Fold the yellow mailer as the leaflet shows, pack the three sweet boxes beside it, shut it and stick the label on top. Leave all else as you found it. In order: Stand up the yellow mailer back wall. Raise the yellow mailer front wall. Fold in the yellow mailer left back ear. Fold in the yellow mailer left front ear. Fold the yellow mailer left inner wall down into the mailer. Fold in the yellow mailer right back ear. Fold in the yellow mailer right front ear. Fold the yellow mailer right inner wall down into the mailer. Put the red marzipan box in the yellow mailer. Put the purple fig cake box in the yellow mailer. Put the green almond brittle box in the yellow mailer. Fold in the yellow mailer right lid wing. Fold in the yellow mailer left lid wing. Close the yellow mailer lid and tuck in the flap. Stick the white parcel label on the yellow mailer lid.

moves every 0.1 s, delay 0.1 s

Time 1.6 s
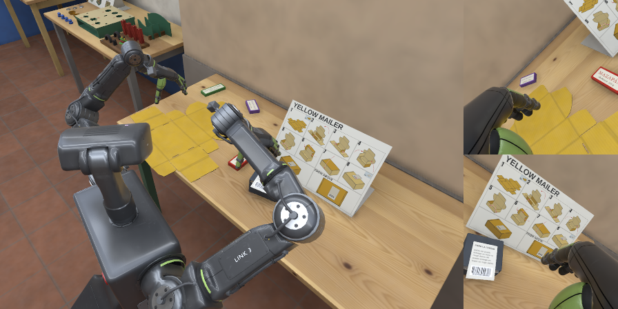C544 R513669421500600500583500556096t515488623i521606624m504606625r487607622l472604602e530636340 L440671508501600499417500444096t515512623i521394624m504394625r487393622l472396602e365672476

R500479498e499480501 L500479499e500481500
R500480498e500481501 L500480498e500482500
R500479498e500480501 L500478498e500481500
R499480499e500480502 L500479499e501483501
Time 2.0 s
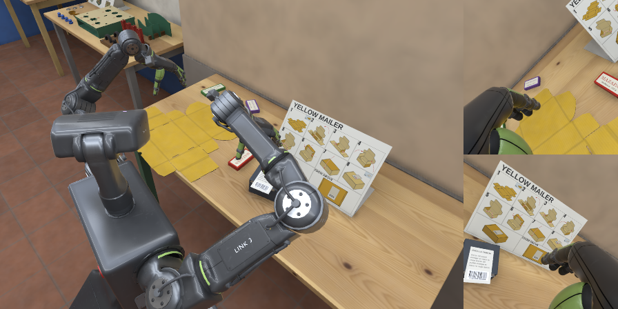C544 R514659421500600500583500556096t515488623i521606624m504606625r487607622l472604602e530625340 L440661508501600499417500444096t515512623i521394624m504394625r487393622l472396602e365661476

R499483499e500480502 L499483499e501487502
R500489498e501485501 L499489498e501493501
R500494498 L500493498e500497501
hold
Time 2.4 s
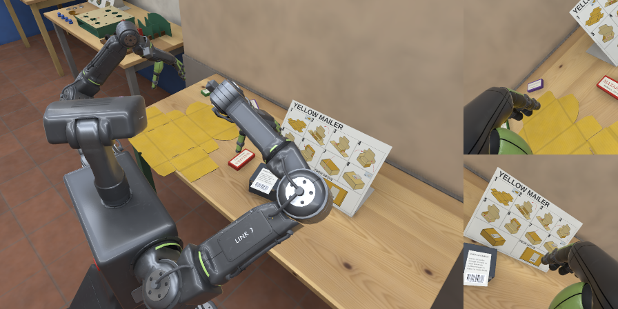C544 R514654421500600500583500556096t515488623i521606624m504606625r487607622l472604602e531619340 L440656508501600499417500444096t515512623i521394624m504394625r487393622l472396602e366657476

hold
L499498498
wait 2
B500502501
B499507501
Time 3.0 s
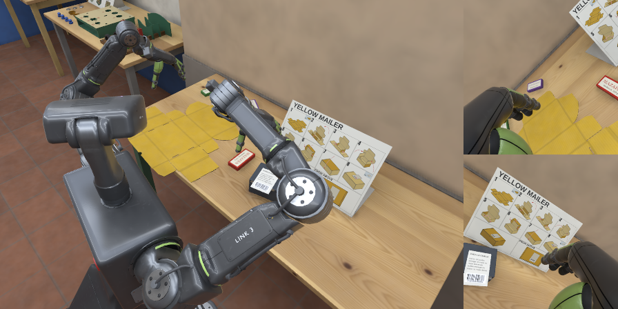C544 R513654421500600500583500556096t515488623i521606624m504606625r487607622l472604602e531619340 L440656508501600499417500444096t515512623i521394624m504394625r487393622l472396602e365657476

B497513502
B496519504
B496525506
R498499500 B495530506
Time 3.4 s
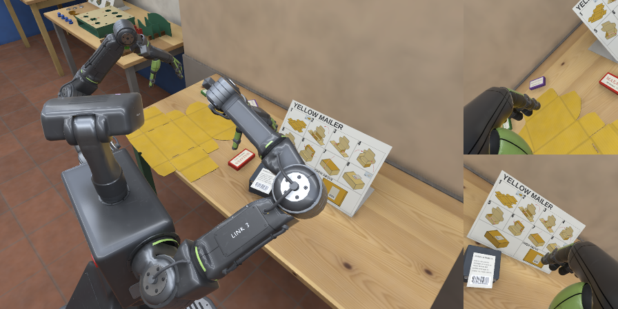C544 R508654426500600500583500556096t515488623i521606624m504606625r487607622l472604602e525618347 L434656512501600500418500443096t515512623i521394624m504394625r487393622l472396602e359657481

B493534507
B492538508
B492543509
B492546509
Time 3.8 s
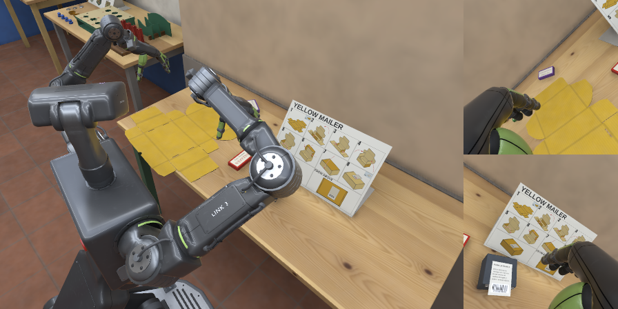C544 R497654438500600500581500558096t515488623i521606624m504606625r487607622l472604602e517618358 L421656523501600499419500442096t515512623i521394624m504394625r487393622l472396602e348657489

B491550510
B490552511
B489555511
B489557511
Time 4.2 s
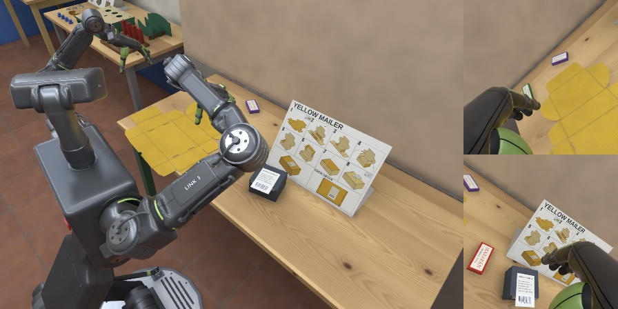C544 R477654458500600500579500561096t515488623i521606624m504606625r487607622l472604602e497619381 L398656540501600499421500439096t515512623i521394624m504394625r487393622l472396602e323657505

B489558512
B489559512
B489559512
B489559512
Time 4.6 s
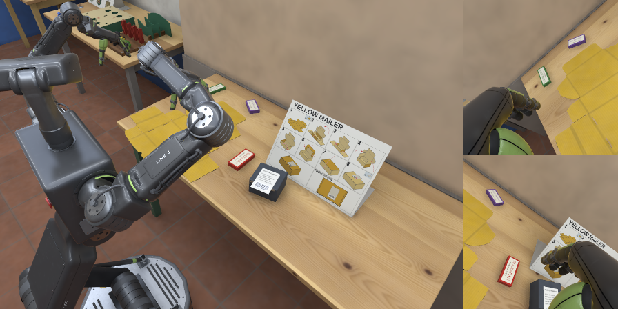C544 R457654476501600500577500563096t515488623i521606624m504606625r487607622l472604602e482619397 L376656555501600500423500436096t515512623i521394624m504394625r487393622l472396602e305657517

B489557512
B489556512
B490554511
B490552510
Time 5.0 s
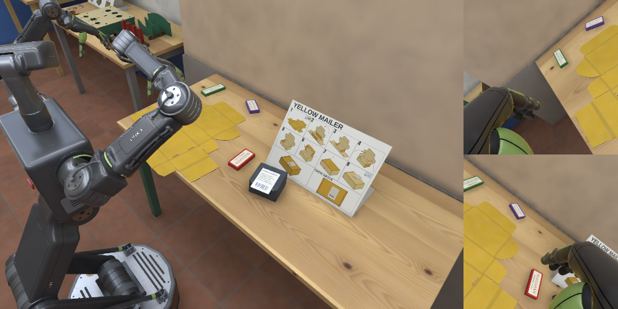C544 R432654497500600500575500567096t515488623i521606624m504606625r487607622l472604602e458619422 L347656574501600499426500433096t515512623i521394624m504394625r487393622l472396602e275657533

B491548510
B491545510
B492542509
B493538507
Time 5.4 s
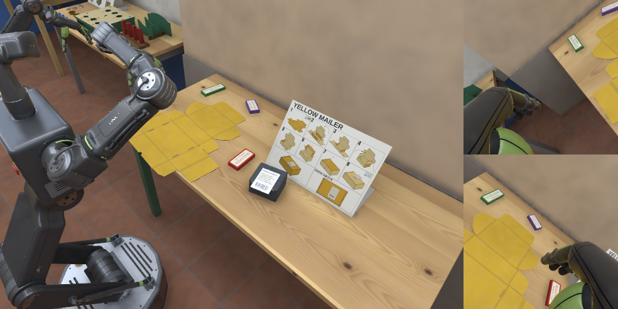C544 R415654511501600500573500569096t515488623i521606624m504606625r487607622l472604602e445619434 L328656585501600499427500431096t515512623i521394624m504394625r487393622l472396602e260657541

B494533506
B495528506
B496523505
B497517504
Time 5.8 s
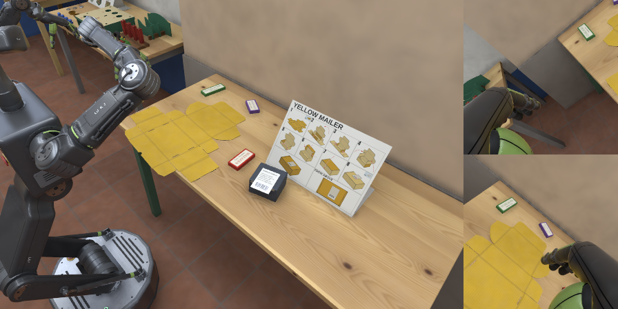C544 R401654522501600500571500570096t515488623i521606624m504606625r487607622l472604602e433619445 L312656594501600499429500430096t515512623i521394624m504394625r487393622l472396602e245656548

B498511502
B499506501
hold
hold
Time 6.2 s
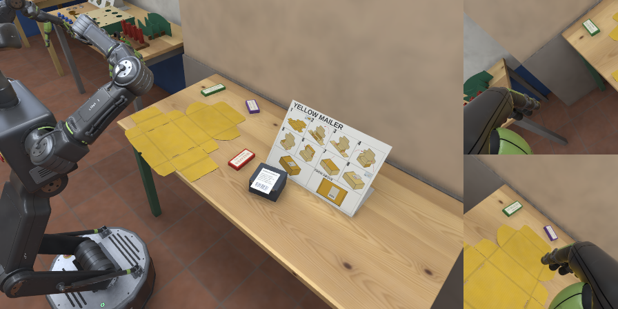C544 R396654525501600500571500571096t515488623i521606624m504606625r487607622l472604602e429619449 L307656597501600499429500429096t515512623i521394624m504394625r487393622l472396602e240656551

hold
hold
hold
hold
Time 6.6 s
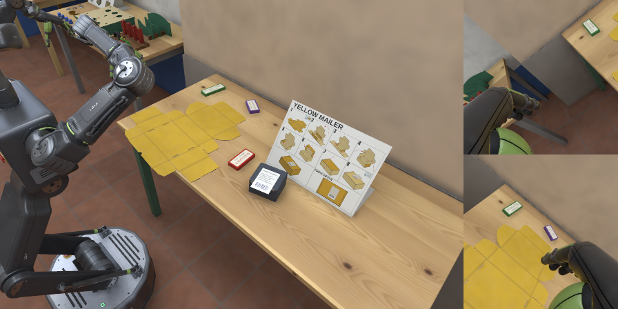C544 R396654525500600500571500571096t515488623i521606624m504606625r487607622l472604602e428619449 L307656597501600500429500429096t515512623i521394624m504394625r487393622l472396602e240657551

L501501501500500499500
L504505505501500498500
L506510510501500497500
L509515514501500495500
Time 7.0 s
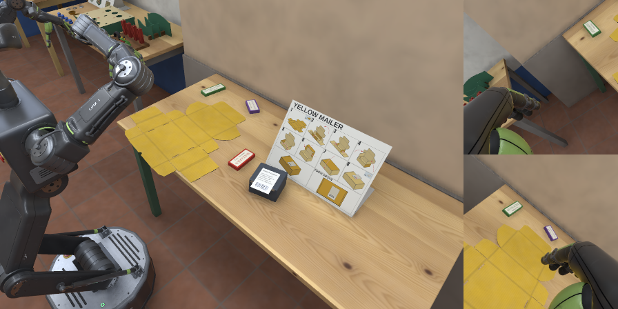C544 R396654525501600500571500571096t515488623i521606624m504606625r487607622l472604602e428619449 L307657598502600500429502429096t515512623i521394624m504394625r487393622l472396602e240658552

L511521518501499494500e508528506
L514525522502499493500e512534507
L519529523503500492500e516538507
L524534523503500492500e519540506
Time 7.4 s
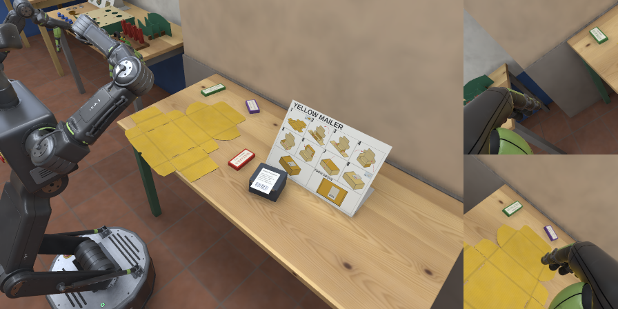C544 R396654525500600500571500571096t515488623i521606624m504606625r487607622l472604602e428619449 L312667607511599501431509428096t515512623i521394624m504394625r487393622l472396602e244669554

L529538522503500492500e523544504
L534540521504500492500e527545502
L540542518505501492500e531544500
L546543513506501492500e534544497
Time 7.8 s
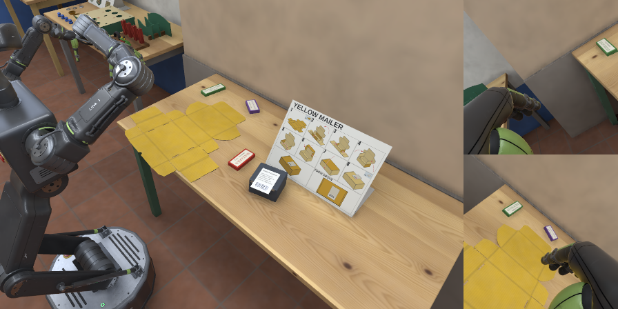C544 R396654525501600500571500571096t515488623i521606624m504606625r487607622l472604602e428619449 L325684618523597505432520429096t515512623i521394624m504394625r487393622l472396602e254687556

L552543508506502493500e538543494
L556539502507503494500e542540492
L561535495507503494500e544537489
L563531489508503494500e544533486
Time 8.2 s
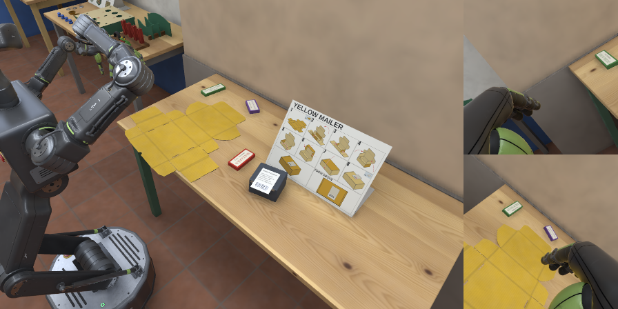C544 R396654525501600500571500571096t515488623i521606624m504606625r487607622l472604602e428618449 L347704622533594512433532433096t515512623i521394624m504394625r487393622l472396602e271705554

L564525484509504494500e544528484
L563519479509505494500e544524482
L562513476509505495500e543520482
L559507473509505495500e540515482
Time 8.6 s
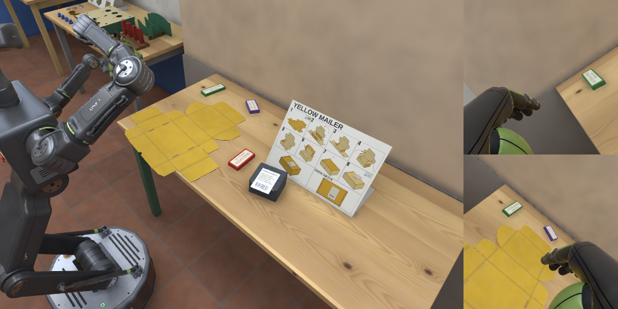C544 R396654525500600500571500571096t515488623i521606624m504606625r487607622l472604602e428618449 L375717617541589520432545442096t515512623i521394624m504394625r487393622l472396602e290718547

L553502472508505495500e536512482
L546499473507504496500e532509483
L539497475507504496500e527506485
L531495478506503496500e521503487
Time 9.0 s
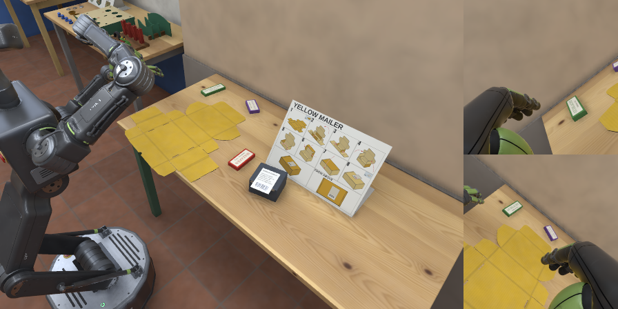C544 R396654525500600500571500571096t515488623i521606624m504606625r487607622l472604602e428618449 L402719604549583528431556455096t515512623i521394624m504394625r487393622l472396602e309724538

L524495483504502497500e516502490
L516496488503502498500e512501494
L508497493e506501497
hold
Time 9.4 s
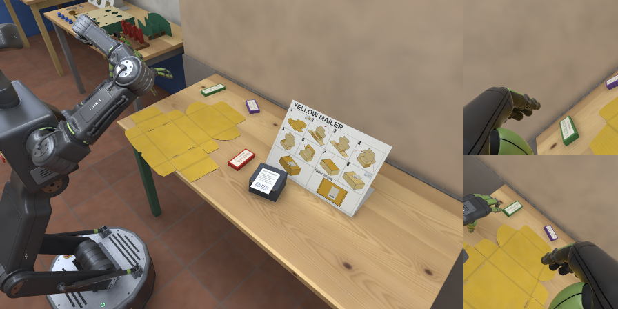C544 R396654525500600500571500571096t515488623i521606624m504606625r487607622l472604602e428618449 L411718598553579531432562460096t515512623i521394624m504394625r487393622l472396602e314725535

hold
hold
hold
L499499498
L499498498
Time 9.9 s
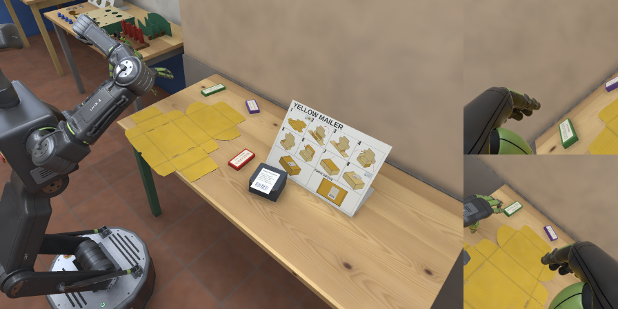C544 R396654525500600500571500571096t515488623i521606624m504606625r487607622l472604602e428618449 L411718598553579531432562461096t515512623i521394624m504394625r487393622l472396602e314725535

hold
hold
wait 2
R498501499501500502500
R493504501502500507500
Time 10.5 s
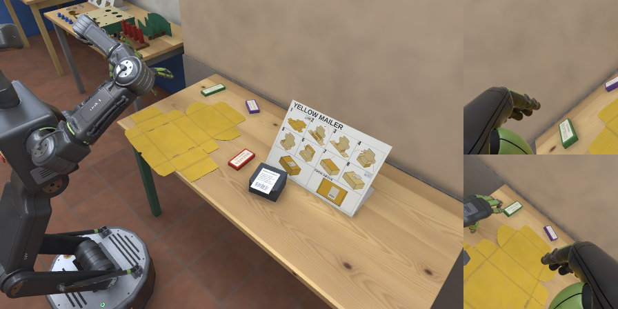C544 R396654525500600500571500571096t515488623i521606624m504606625r487607622l472604602e428618449 L411717598553579531432562460096t515512623i521394624m504394625r487393622l472396602e314725535

R488507504503501513500
R483508506504502518500e507512502
R478509507504503524500e509515501
R472508508504505530500e512521501
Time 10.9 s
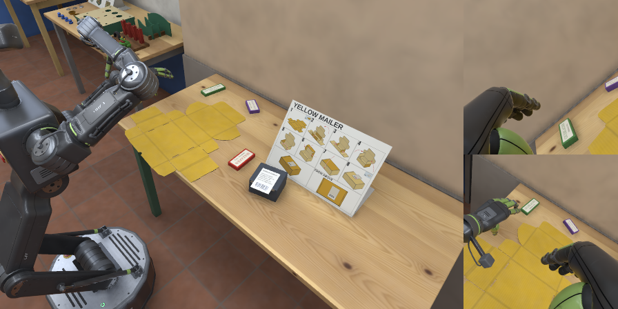C544 R389657528478597505571513569096t515488623i521606624m504606625r487607622l472604602e430622450 L411717598553579531432562460096t515512623i521394624m504394625r487393622l472396602e314725535

R469505508504507536500e513526501
R467500508503509542500e515531499
R468492508502512547500e515534498
R472483509499515552500e515538497
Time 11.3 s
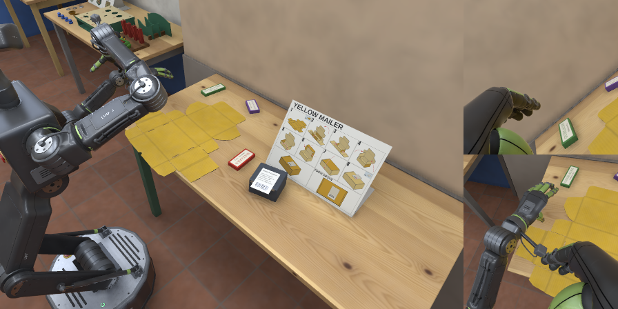C544 R371657533424562517558554561096t515488623i521606624m504606625r487607622l472604602e437637450 L411717598553579531432562460096t515512623i521394624m504394625r487393622l472396602e314725535

R480475509496517556500e514542495
R492469510492518560500e513545492
R507464512488519564500e511547490
R524463513485519568500e509547487
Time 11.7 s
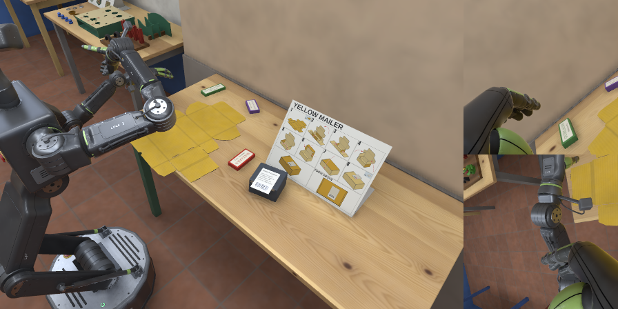C544 R366641539409485540503591542096t515488623i521606624m504606625r487607622l472604602e443655447 L411717598553579531432562461096t515512623i521394624m504394625r487393622l472396602e314725535

R542468513483518570500
R560476514481518571500
R574488512480516572500
R585504509481515573500
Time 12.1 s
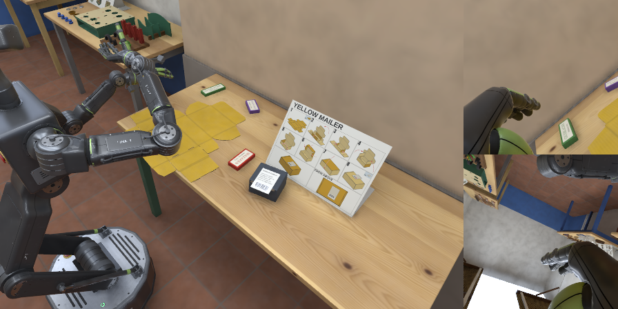C544 R388629546464435567432567529096t515488623i521606624m504606625r487607622l472604602e445670441 L411717598553579531432562461096t515512623i521394624m504394625r487393622l472396602e314725535

R591521504483514573500
R593537498484514572500 L499499499
R589551491487514569500
R582562484490515566500e488536473
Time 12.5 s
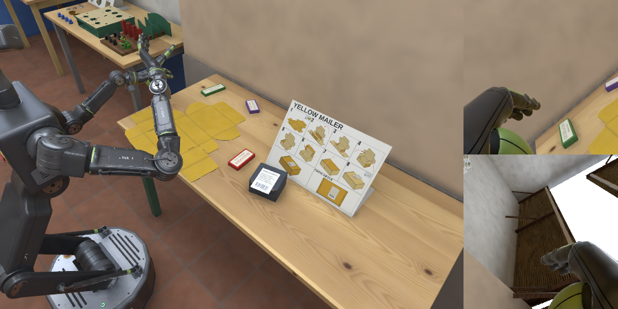C544 R432641548544462582410481539096t515488623i521606624m504606625r487607622l472604602e444688430 L411717598553579531432562461096t515512623i521394624m504394625r487393622l472396602e314725535

R572571478492515562500e488529473
R562573472494517558500e489525473
R550574468496518552500e489522476
R540571465497518547500e489518477
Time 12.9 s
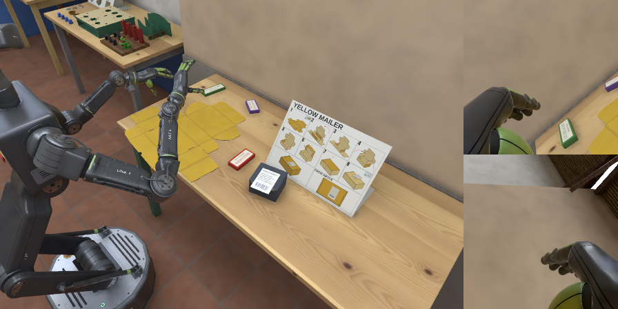C544 R463675538567527569469426560096t515488623i521606624m504606625r487607622l472604602e439701418 L411718597553579531432561461096t515512623i521394624m504394625r487393622l472396602e314725535

R530565465498517541500e490514479
R521558467498516535500e491511482
R515549469498515528500e492509486
R510539473498513523500e493507488
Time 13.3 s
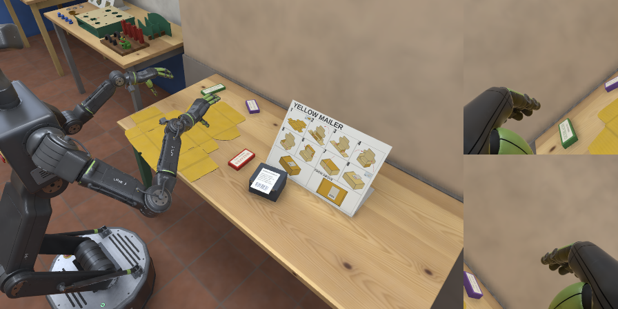C544 R475705523553566553530427562096t515488623i521606624m504606625r487607622l472604602e434707408 L411717597553579531432562461096t515512623i521394624m504394625r487393622l472396602e314725535

R505529479499511517500e495504492
R502520485499508511500
R501510492499504506500
hold
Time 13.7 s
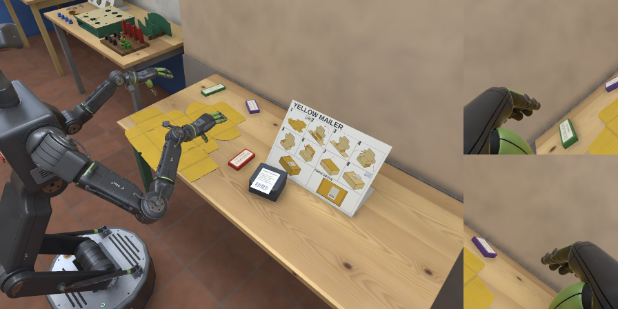C544 R477717514543578545554438557096t515488623i521606624m504606625r487607622l472604602e432710404 L411717597553579531432562461096t515512623i521394624m504394625r487393622l472396602e314725535

R499499499
hold
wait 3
R498497500
hold
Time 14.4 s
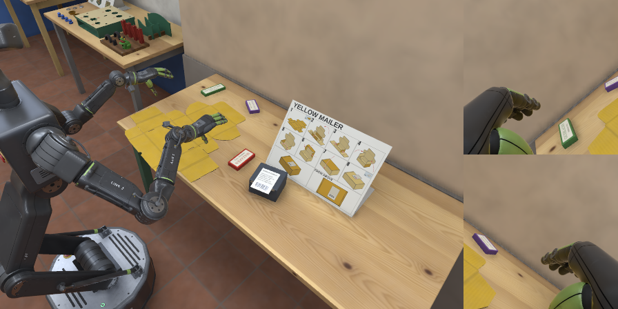C544 R477718514542579544555439557096t515488623i521606624m504606625r487607622l472604602e432710403 L411717597553579531432562461096t515512623i521394624m504394625r487393622l472396602e314725535

hold
Rt500501500i500499500m500499500r500499500l500499500 Lt500499500i500501500m500501500r500501500l500501500
R499503500t500512501i500488501m500488500r500488500l500491505 L500503500t500489501i500512501m500512500r500512500l500509505
R500508501t500511501i500487501 L501508500i500513501
R501511501t500515501i500487501m500488500r500489500 L501511501t500485501i500513501m500512500r500512500
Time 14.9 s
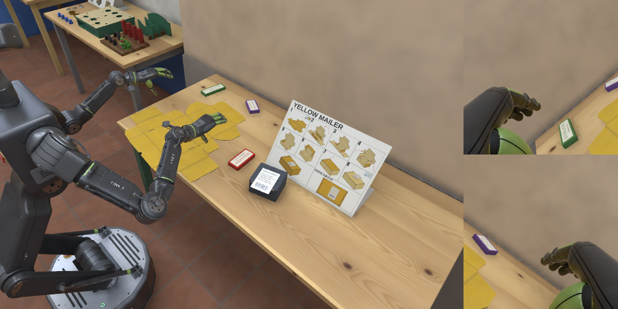C544 R477719514542579544555439557089t515495624i521598625m504600625r488600622l472600605e431710403 L412719598553579531432561460089t515506624i521402625m504400625r488400622l472400605e314725534

R501510501t500513500i500488500m500488500r500488500l501490504 L501510501t500487500i500512500m500512500r500512500l501510503e496500503
R500510501t500513500i500489500m500488500r500488500l501489502 L500510501t500487500i500511500m500512500r500512500l501511502e496500503
R500510501t500512500i500490500m500488500r500488500l500488502 L500510501t500488500i500510500m500512500r500512500l500512501e498501501
R501510500t500511500i500489500m500488500r500488500l500489500 L501510501t500488500i500511500m500512500r500512500l500509500
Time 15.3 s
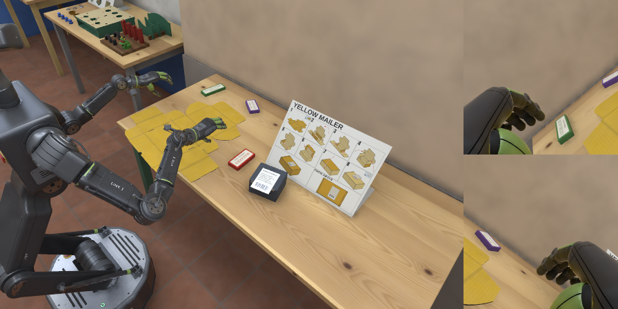C544 R478723515542579544555439557062t515509624i521584626m504586625r488587622l473589609e430712404 L412723598553579531432561461062t515492624i521416626m504414625r488413622l473412610e312725535

R501510500t500510500i500488500m500488500r500488500l500489500 L501510501t500490500i500512500m500512500r500512500l500510500
R501510501t500508500i500494500m500495500r500495500l500491500 L501510501t500492500i500506500m500505500r500505500l500505500
R500510501t500502500i500495500m500495500r500495500l500496500 L501510501t500498500i500504500m500505500r500505500l500504500
R500510501t500503500i500498500m500497500l500498500 L501510501t500497500i500502500l500503500
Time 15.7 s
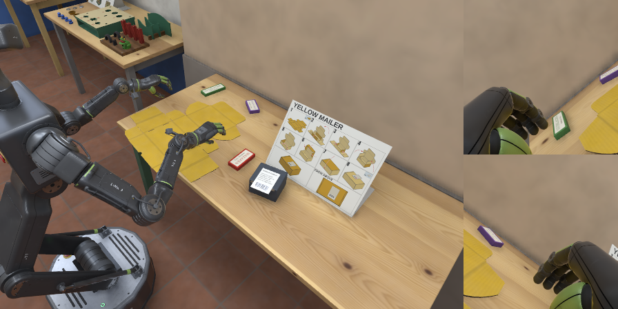C544 R479728515542579544555439557036t515521624i521572626m504573625r488573622l473574609e428714404 L413728599553579531432561460036t515479624i521428626m504427625r488427622l473424610e312726534

R501510501t500505499i500494499m500497499 L501510500t500498499i500504499
R501509501t500502500i500499500m500499500 L501510500t501489498i500507499m500504499
R501510500i500501500 L501510501t500499500i500499500m500501500
R500510501 L501510501i500498501
